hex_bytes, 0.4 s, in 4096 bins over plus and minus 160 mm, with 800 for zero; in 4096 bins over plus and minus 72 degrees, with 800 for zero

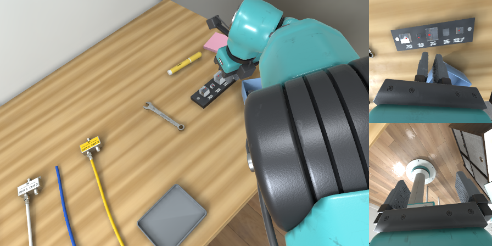R 427 368 331, 0 100 0, 95 0 32, 94. L 43 518 497, -21 94 26, 90 8 42, 13. Camera 596, -12 82 56, 99 15 0

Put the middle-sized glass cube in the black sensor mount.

7FF8018008008008000006349BE72C7F37E19C1C41
